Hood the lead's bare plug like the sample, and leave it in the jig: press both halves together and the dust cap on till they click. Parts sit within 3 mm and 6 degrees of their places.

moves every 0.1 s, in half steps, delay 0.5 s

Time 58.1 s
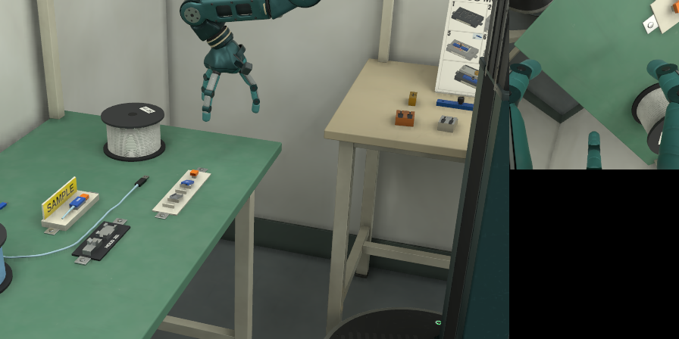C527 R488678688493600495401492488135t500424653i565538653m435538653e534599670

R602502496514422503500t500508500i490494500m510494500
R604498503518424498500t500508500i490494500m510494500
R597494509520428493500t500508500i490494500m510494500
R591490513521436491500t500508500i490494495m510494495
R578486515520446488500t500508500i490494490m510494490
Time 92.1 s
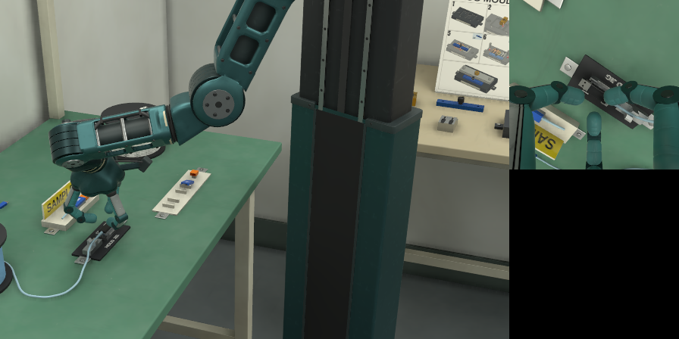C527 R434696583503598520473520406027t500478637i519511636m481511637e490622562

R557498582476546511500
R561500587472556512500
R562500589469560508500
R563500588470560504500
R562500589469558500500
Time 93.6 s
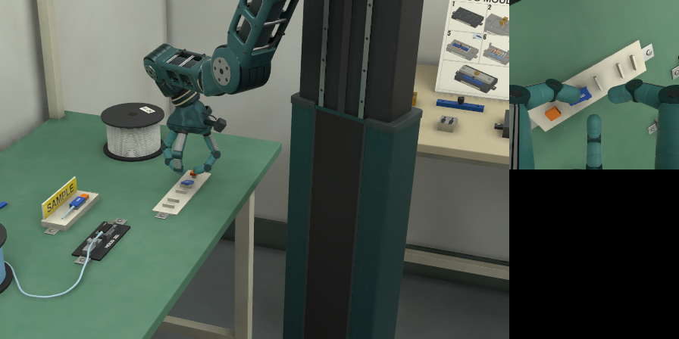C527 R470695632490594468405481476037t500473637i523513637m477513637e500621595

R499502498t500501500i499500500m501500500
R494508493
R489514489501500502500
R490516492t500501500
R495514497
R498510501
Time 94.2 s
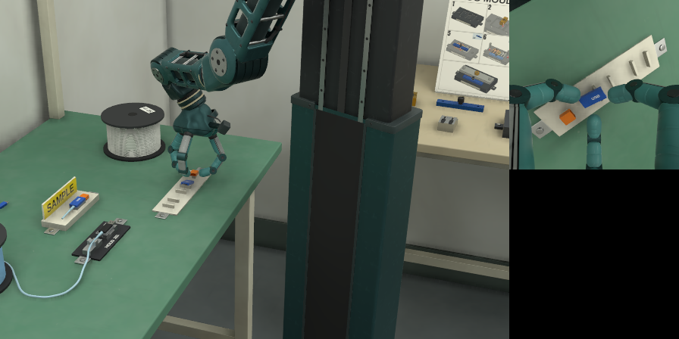C527 R472698634489594467404482479037t500473637i523513637m477513637e499618600

R500508500
R500504500
hold
hold
hold
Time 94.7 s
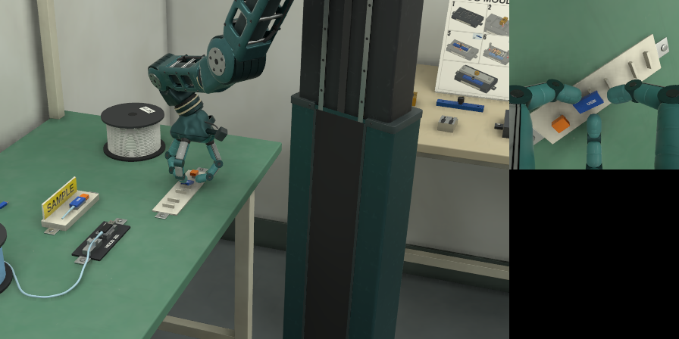C527 R470701633489594467404481479035t500475637i522513636m478513637e497618600

Rt500505500i496498500m504497500
hold
Ri496497500m504497500
Rt500503500i496497500m504497500
Rt500503500i496498500m504498500
Rt500499499i499499499m501499499
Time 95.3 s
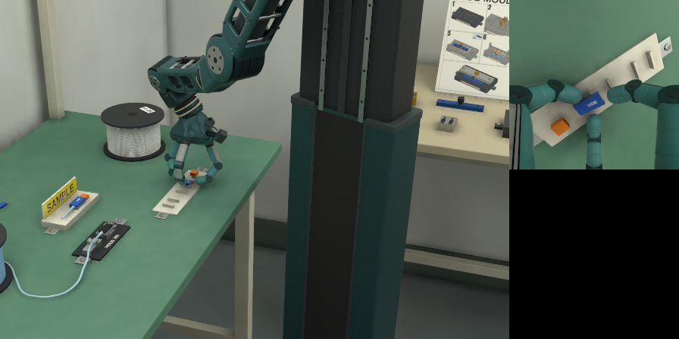C527 R470702633489594467404481479035t500475637i522513636m478513637e497617601

Rt500502498i496498498m504498498
Rt500500499i499499499m502499499
Rt500503499i496498498m504498498
Rt500504498i496498498m505497497
R500498500
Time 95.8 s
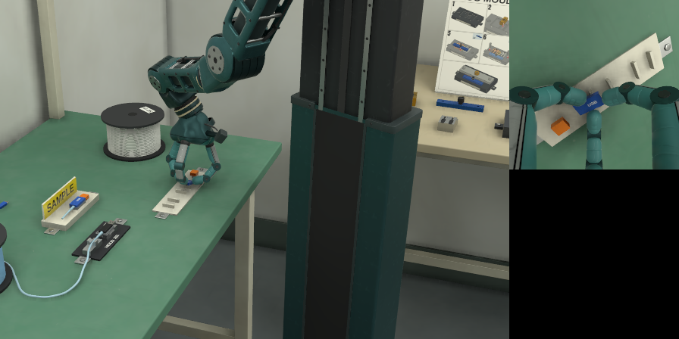C527 R470702633489594467404481479021t500481637i516509637m484509637e497617600

R500492500
R500486500
R502482499
R501484498
hold
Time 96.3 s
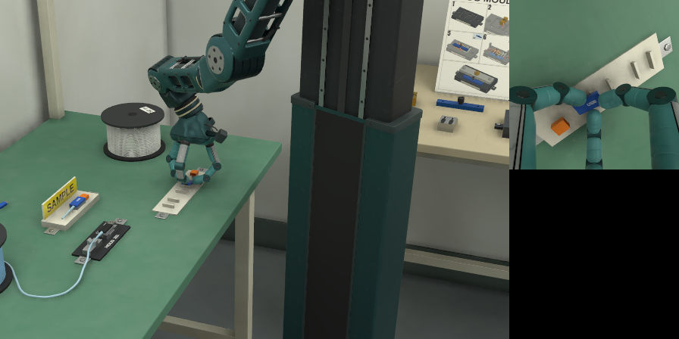C527 R470702633489594468404481479018t500481636i512507634m484509636e497617600

R500498500
hold
hold
hold
R494488491498508501500
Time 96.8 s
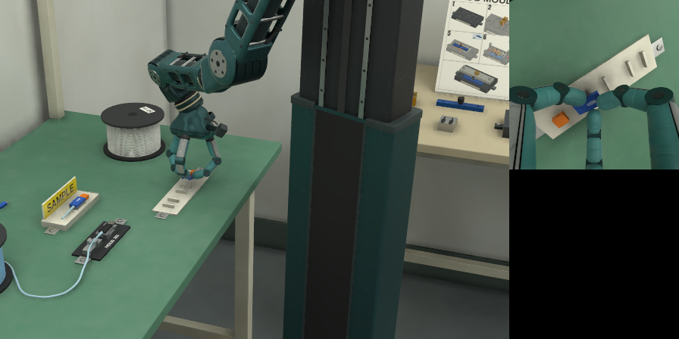C527 R470698633489594468404481479017t500481636i511506633m485509636e498619599

R489476482497520505500
R487480475497536513500
R488490470496550522500
R486496464499566527500
R485496461505578526500
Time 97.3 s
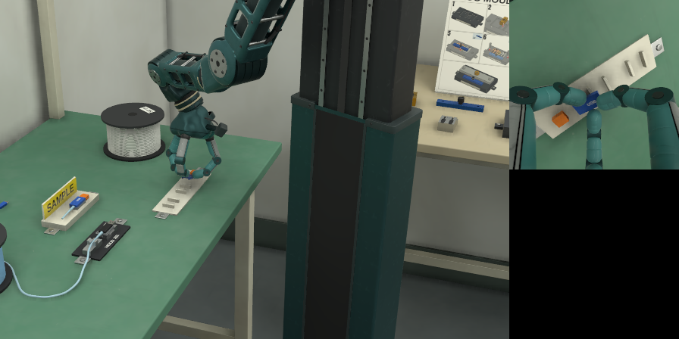C527 R470698633489594467404481479017t500481636i511506633m485509636e498619599

R479498454508586514500
R472498452509588502500
R468498451507588488500
R467498453502586477500
R465498456492584471500
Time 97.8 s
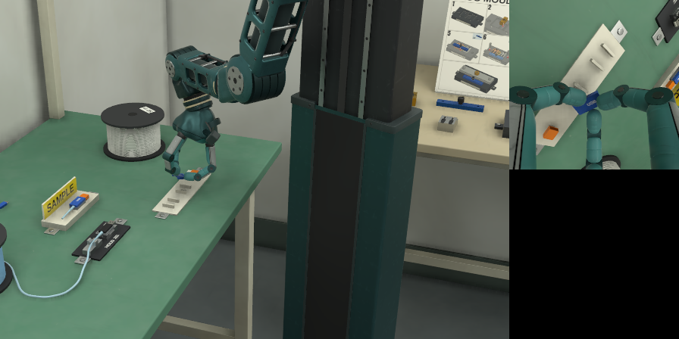C527 R465694626461590478408466521017t500481636i511506633m485509636e507624591

R464500460483584469500
R465500464471580471500
R468500467460576474500
R471498469456576483500
R471498469462580490500
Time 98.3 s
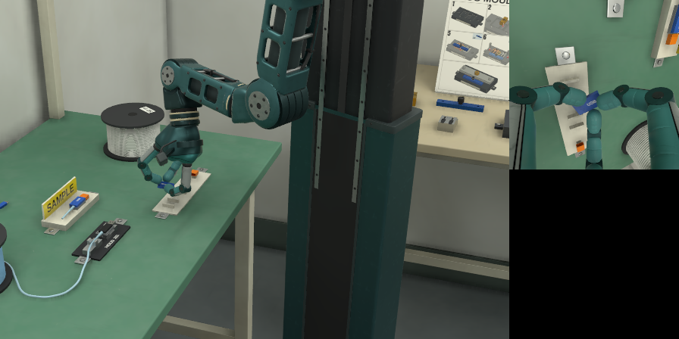C527 R458694614466593515446468578017t500481636i511506633m485509636e516628574

R472500464478584494500
R472500458494588493500
R473500454505590495500
R473500454507590496500
R472502458510588497500
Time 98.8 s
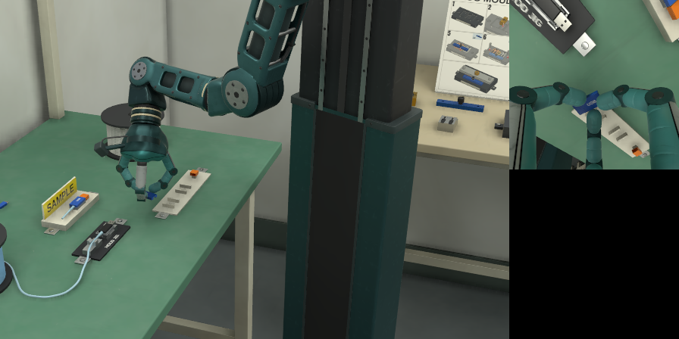C527 R450694604495600499508502600017t500481636i511506633m485509636e506626581

R471502460510582497500
R471504460508568500500
R471508460507554502500
R478514466505532503500
R485516477
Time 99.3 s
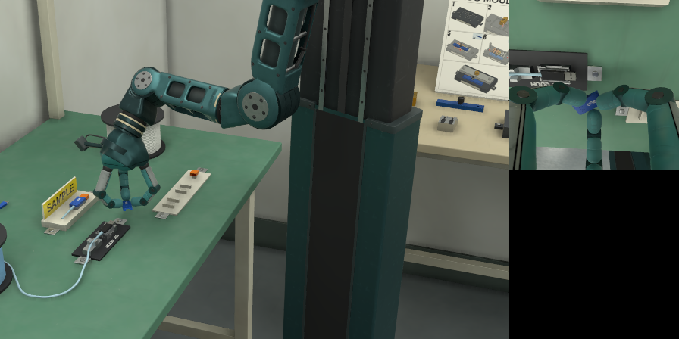C527 R443694593499600498577502564017t500481636i511506633m485509636e512628574

R493512489
hold
R500500500500500500500
hold
hold
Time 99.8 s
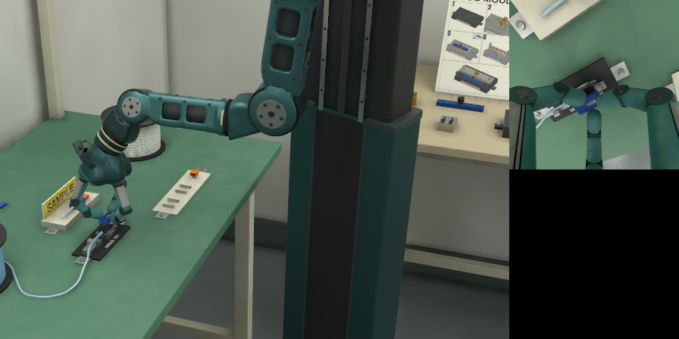C527 R436696584500600504598499522017t500481636i511506633m485509636e517629569

R501506502500502500500
R501510504
R501512504500502500500
R500510500
R500508500
R500506500
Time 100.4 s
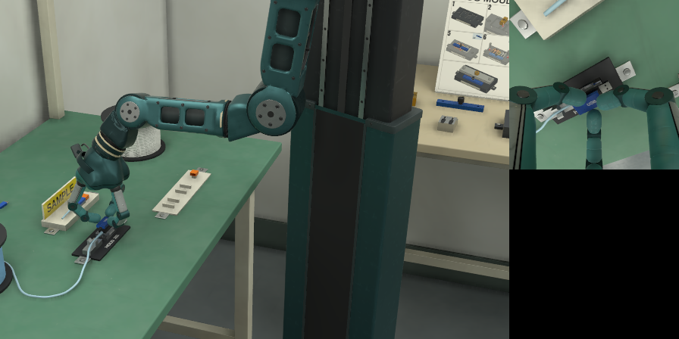C527 R435697583500600504598499521017t500481636i511506633m485509636e516629568

hold
hold
hold
Rt500502499m502498499
Rt500501500m501500500
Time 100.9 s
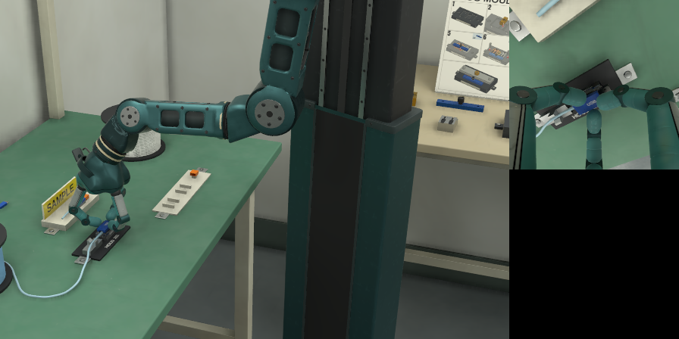C527 R436700583500600504598499520017t500481636i511506633m485509636e515629569

Rt500499500i501501500m499501500
Rt500498500i502501500m498501500
Rt500497500i503502500m497502500
Ri506503501
Ri506503502m498501500
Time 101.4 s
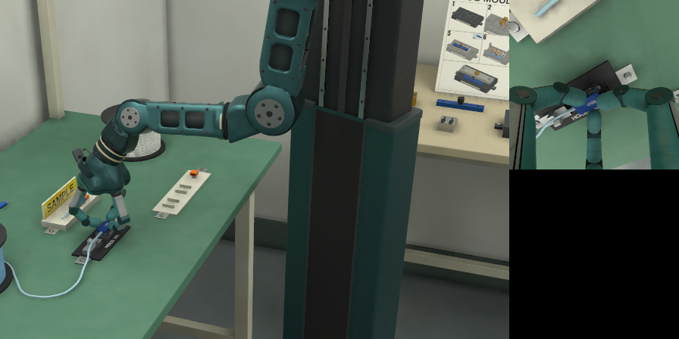C527 R436700583500600504598499520017t500481636i511506633m485509636e515629569

hold
R500498500i503502502
R500492500
R500488500
R500486500
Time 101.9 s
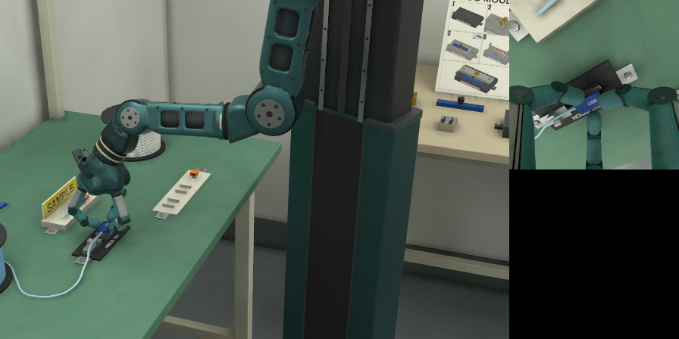C527 R436700583500600504598499520022t500478637i514508634m482510636e515629569

R500490500
hold
hold
hold
R496502495496500501500t500506500i496498500m504498500
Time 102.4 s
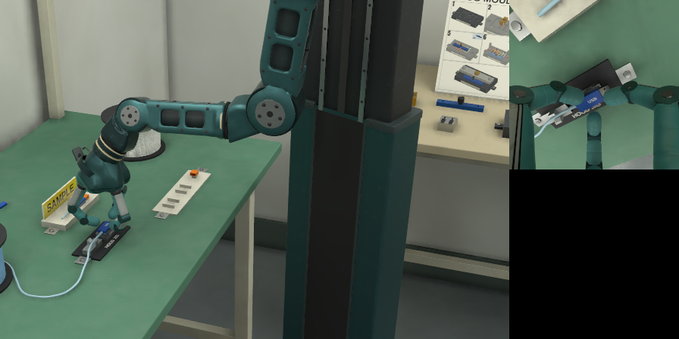C527 R436699583500600504598499520027t500477636i519511636m481511636e516629569

R493504489492500500500
R495506491m504498500
R499506496t500504500i496498500m504498500
R500506500t500503500i496498500m504498500
R500506500t500504500i496498500m504498500
R500508500t500504497i494497496m506497496
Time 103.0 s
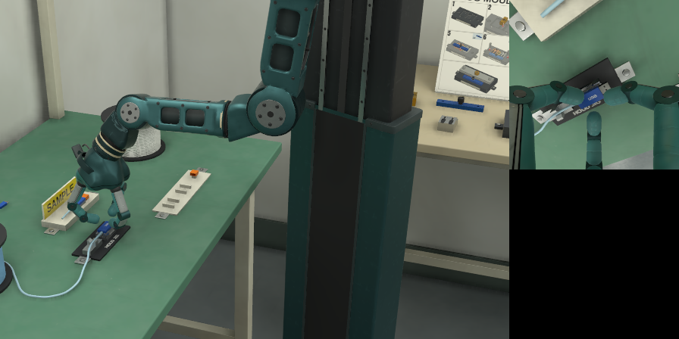C527 R435698583500600503598500520026t500478636i518511636m482511636e516629569

R500510500t500501500i499499500m501499500
R500512500t500503498i495497497m505497497
R500514500t500504497i494496496m506496496
R502518499t500504498
R502520499i496498498m504498498
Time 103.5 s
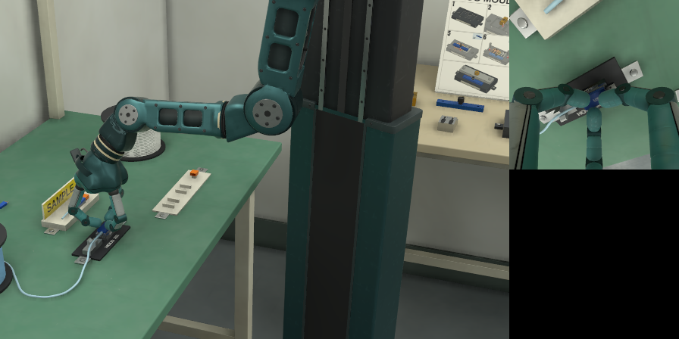C527 R435699582500600500598500520012t500486637i512507636m488507636e515629569

Rt500501501i498499500m502499500
Rt500500502m501499501
Ri499499501
Rt500499502i500500501m500500502
R504514499i500500502
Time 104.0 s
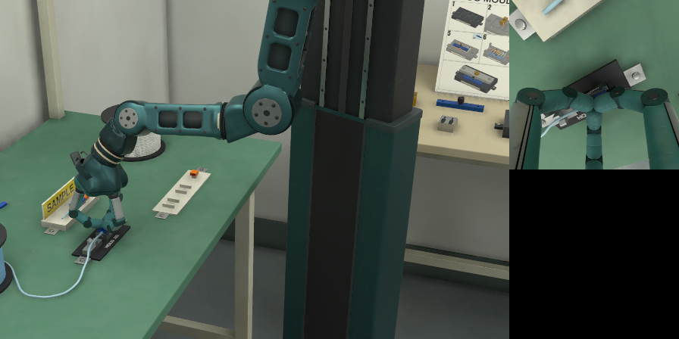C527 R434701582499600501598501520001t500490633i507504632m493504632e514628569

R504506499t500495503i503502503m497502503
R506496498t500489504i509505504m490506504
R504488499t500485505i514508504m486508504
R502482499t500487504i513508503m487507503
R502478499t500492501
R505480496t500498500i503502501m497502501
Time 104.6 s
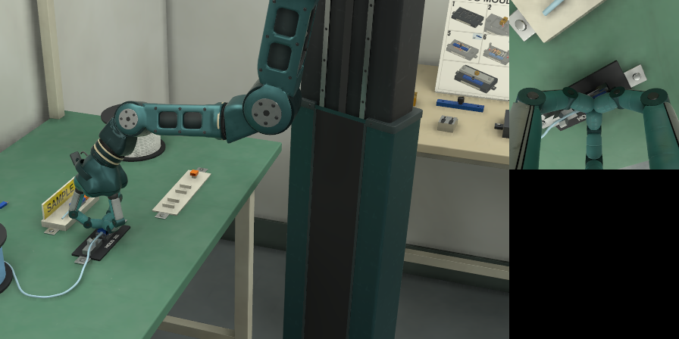C527 R434701582499600501598501520000t500491632i507504632m493504632e514629569

R503486497t500500499i501500500
hold
hold
hold
R508492512
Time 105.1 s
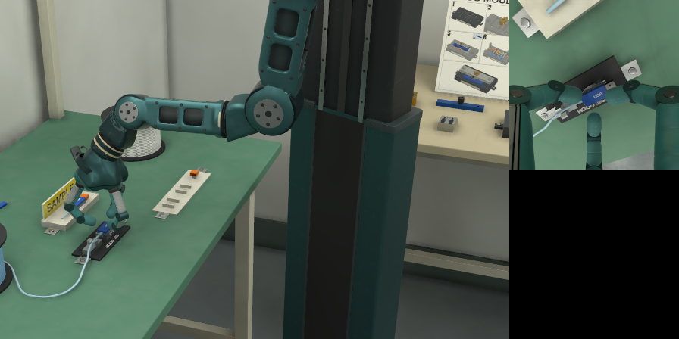C527 R435698582500600500598500520031t500475638i521512636m480512636e515629569

R518484526500496500500
R528486542500476500500
R531492552500454500500
R529496552500432500500
R525498547500418500500
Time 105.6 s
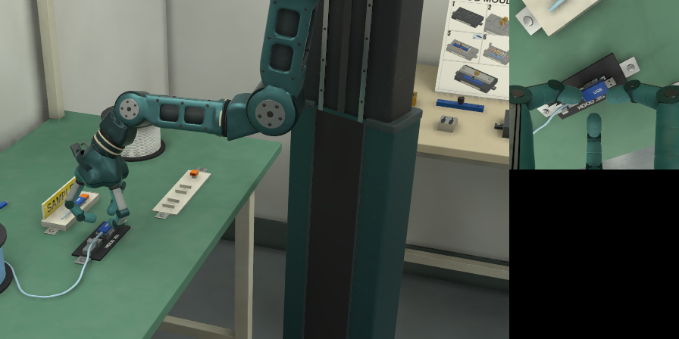C527 R435696581500600500598500520033t500475637i521512637m479512637e516629569

R524500543500410500500
R524500543499410498500
R524500543501408498500
R524500541505408496500
R525500537517412495500
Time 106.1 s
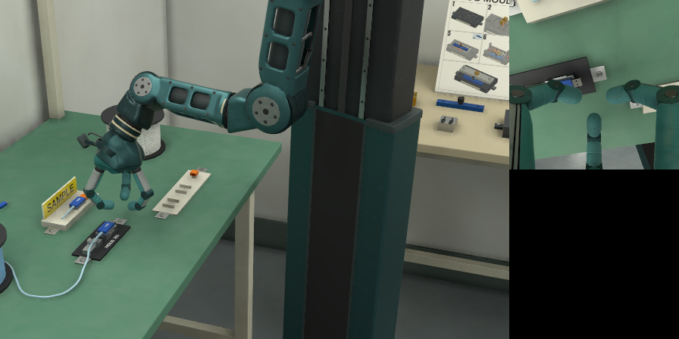C527 R442693591500600500588500548033t500475637i521512637m479512637e516629570

R524500535528414497500
R525502531538418502500
R527502530541418507500
R528502534534416511500
R527500538524414512500
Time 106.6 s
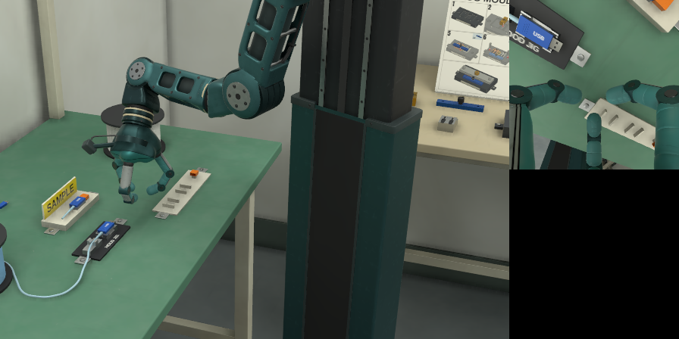C527 R449693604499600502518498598033t500475637i521512637m479512637e506626580

R529500544512412507500
R527500547504410501500
R523500546498410492500
R520500544495412483500
R518500543495416468500
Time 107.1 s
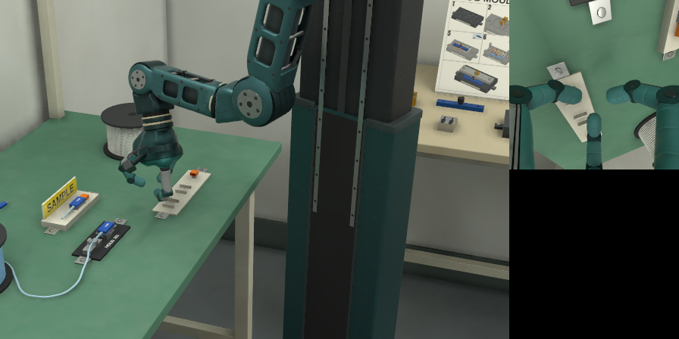C527 R455693612484595526454469583033t500475637i521512637m479512637e510628575

R515498541497418459500
R514498538504418460500
R516498537508416467500
R518500536509412479500
R521500540508410490500
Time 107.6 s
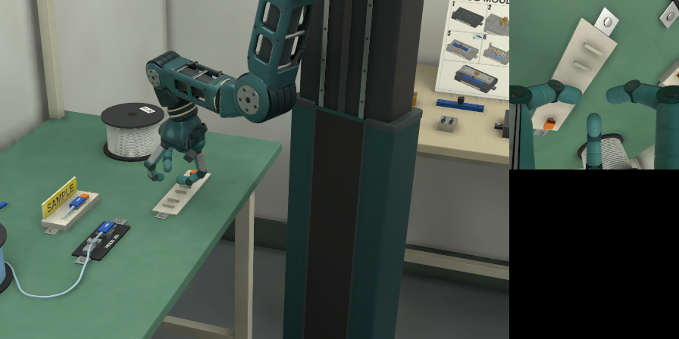C527 R462694624472596506406471518033t500475637i521512637m479512637e511627578

R525502539503412497500
R526502541502416501500
R526506541502428501500
R523510539502444501500
R517516531502464501500
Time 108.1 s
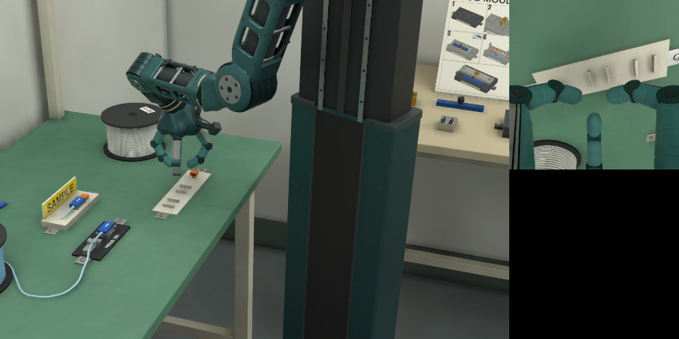C527 R467693633498600499412498453033t500475637i521512637m479512637e503625584

R510518520501482502500
R505514509
R501504502501498502500
hold
hold
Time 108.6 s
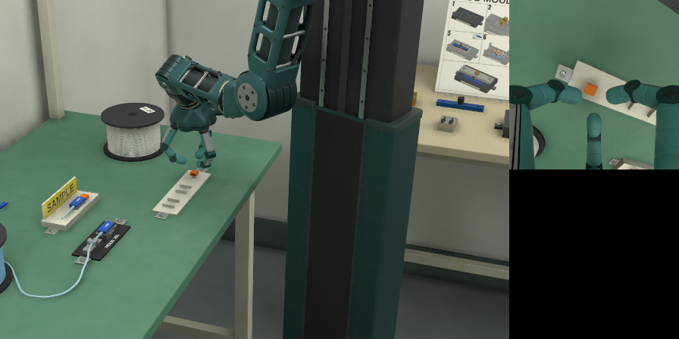C527 R474695645500600500465500406033t500475637i521512637m479512637e511627580

R499508502t500501500
R496518507500498500500t500503499i497498498m504498498
R495520505t500502500i498499500m502499500
R499516502t500503499i496498498m504498498
R500512500t500500501i500500501m500500501
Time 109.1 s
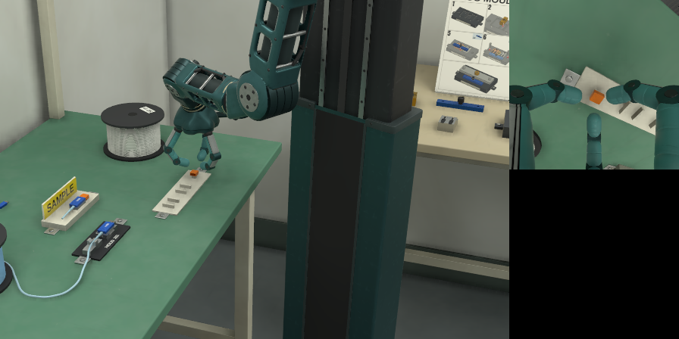C527 R475697646499600500470500405033t500475637i521512637m479512637e512627580

R500508500
hold
Rt500499500
hold
hold
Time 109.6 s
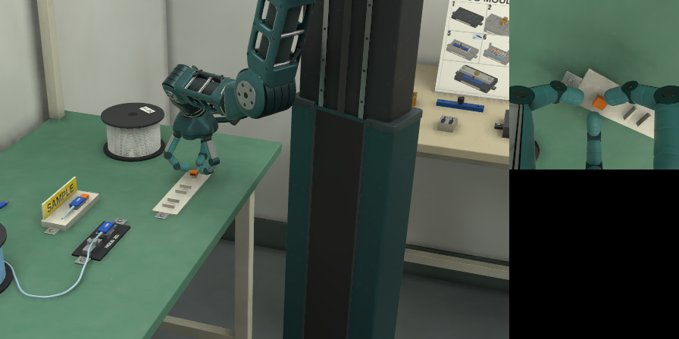C527 R474701647499600500471500404026t500478636i519511635m482511636e511627582

Rt500505500i496498500m504497500
hold
Rt500505500i496497500m505497500
Rt500504500i496497500m505497500
Rt500504500i496498500
Rt500499499i499500499m501499499
Rt500500498i496498496m504498496
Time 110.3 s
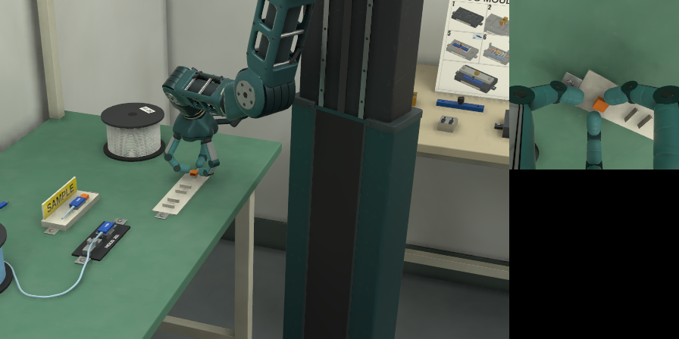C527 R474702647499600500471500404025t500479637i518510637m482510637e511627582

Rt500503496i491495493m509495493
R500498500t500508495i487493490m513493490
R500492500
R502486499
R502482499t500501500
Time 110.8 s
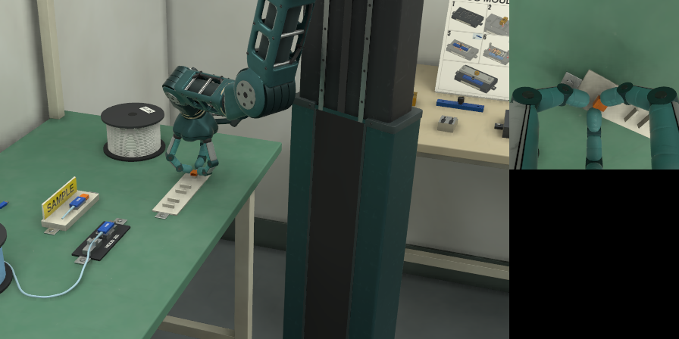C527 R474702647499600500471500404017t500484636i515509637m486508637e511627582

R500484500
hold
hold
hold
R492492488
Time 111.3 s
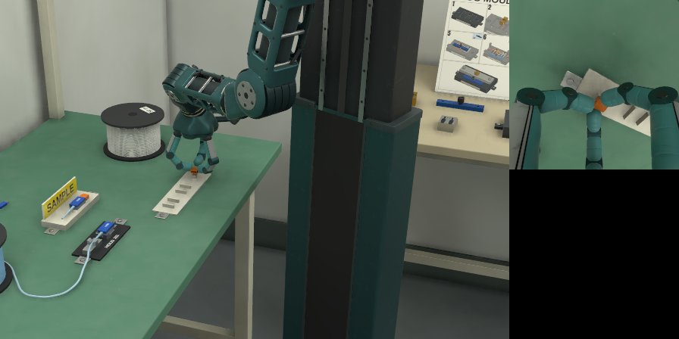C527 R474700647499600500471500404012t500491631i515509636m486508637e511627581

R482486472498500501500
R471488454496502501500
R461492442494502502500
R451496426490504503500
R444500416488504503500
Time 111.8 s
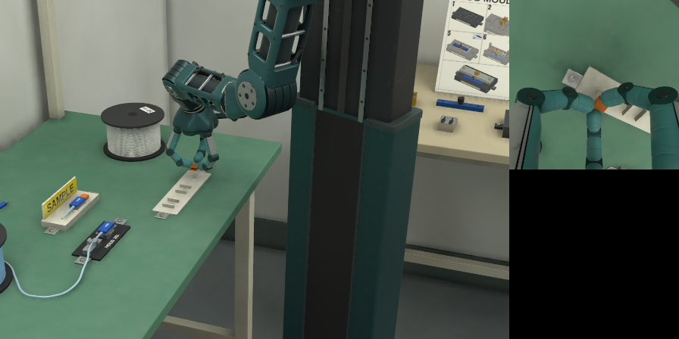C527 R474698647499600500470500404012t500491631i515509636m486508637e512627581

R440502411488504503500
R440500409486504504500
R440500409486506504500
R440500409486506504500
R441504412487504506500
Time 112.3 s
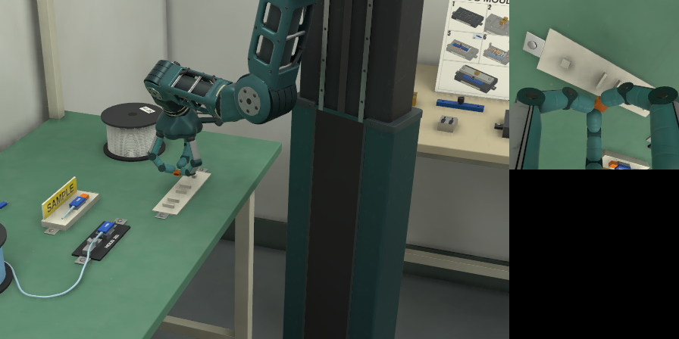C527 R466696634498600496469496405012t500491631i515509636m486508637e511628577

R445508420486504504500
R455516433490502503500
R465522449494502502500
R481528470
R492528488
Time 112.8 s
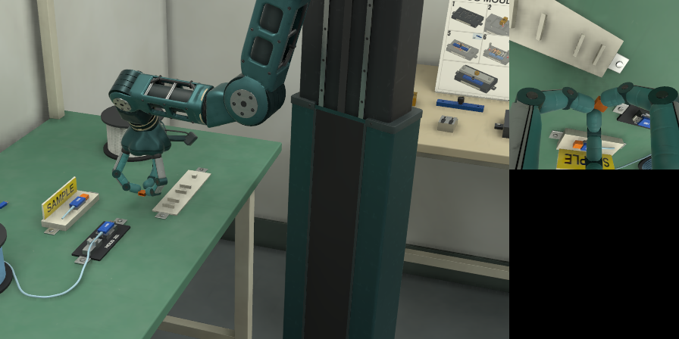C527 R449696608494599485465484408012t500491631i515509636m486508637e506627575

R499518498498500501500
hold
hold
hold
R498502494493516504500
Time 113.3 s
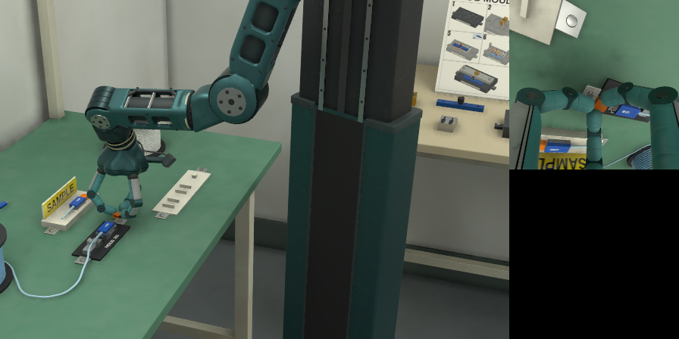C527 R440701595493598480463479409012t500491631i515509636m486508637e500625573

R499506490488528508500
R500504492489524505500
R500500494
R499496496
R498496499
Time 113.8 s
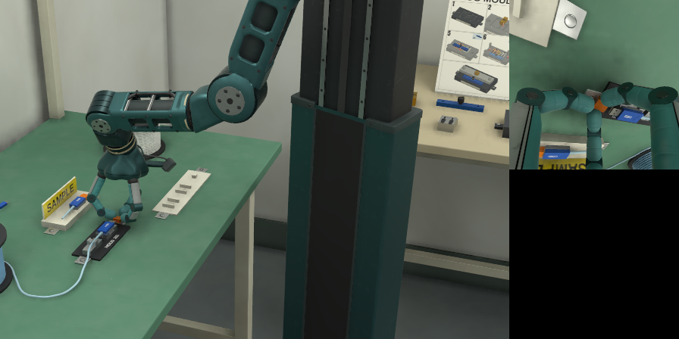C527 R440703594492597479463478410012t500491631i515509636m486508637e499625573

R498496501
R496496501
R496496499502500499500
R496498499506498498500
R495496497515488494500
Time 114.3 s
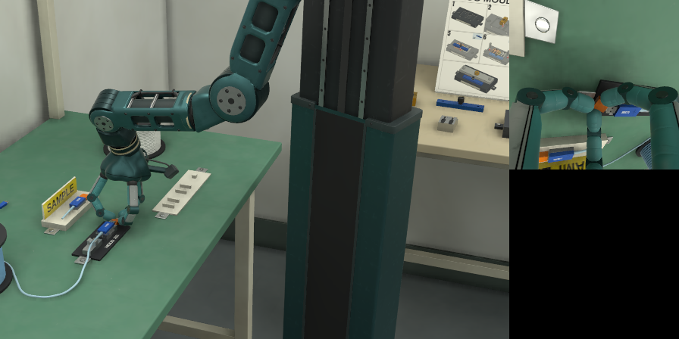C527 R439703592486596475452471418012t500491631i515509636m486508637e500625574

R493496498524478487500
R493496496529472486500
R493496496530472488500
R495496495525478491500
R497498497517488493500
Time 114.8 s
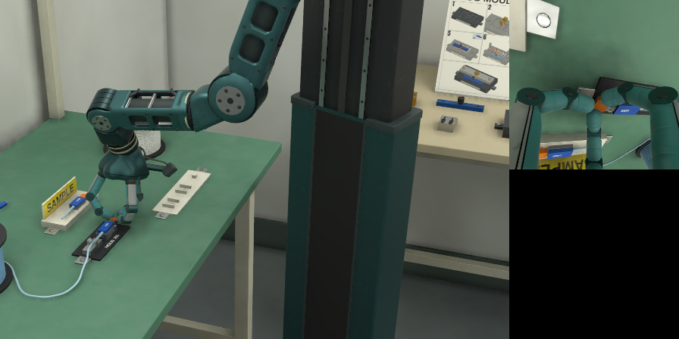C527 R439702593487597477453474416012t500491631i515509636m486508637e499625574

R500500500510494497500
R501500502504498499500
hold
hold
hold
